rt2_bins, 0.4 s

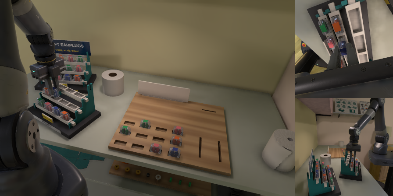R 367 274 864, 0 0 -100, 100 -3 0, 16. Base. Camera -40 -365 1320, 72 39 -58, 50 -86 5

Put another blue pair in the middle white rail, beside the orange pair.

0 128 128 120 128 128 128 222 128 128 128
